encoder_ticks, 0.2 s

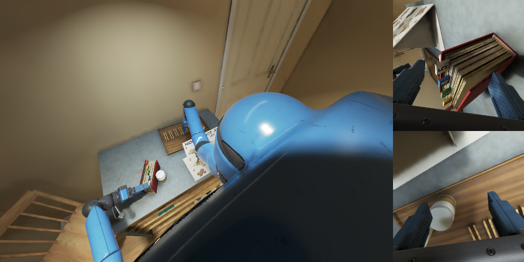R joints 34 31 70 1 -110 4, 497 -495 156, -12 10 -99, 61 79 0, 82. L joints -9 11 77 56 -91 -26, 459 -33 123, -16 -82 -55, 48 42 -77, 94. Torso joints 830. Base. Head -50 50. Camera 80 -59 902, 41 -49 -77, -77 -64 0
2437,2400,2846,2058,794,2091,82,1945,2170,2926,2690,1017,1755,94,830,0,0,2048,1479,2621

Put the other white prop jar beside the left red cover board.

2468,2440,2767,2037,844,1978,82,1945,2170,2925,2690,1017,1755,94,830,0,0,2048,1479,2621
